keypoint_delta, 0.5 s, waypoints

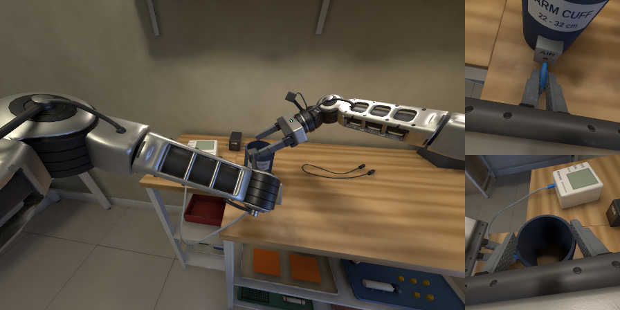R 91 253 420, -85 53 1, 1 0 100, 82. L 72 363 320, 12 75 65, 98 0 -17, 12. Base. Head -12 35. Camera 398, 0 58 82, 100 0 0

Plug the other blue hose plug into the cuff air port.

R498520500507509498507509498 L500501504489500502511500498
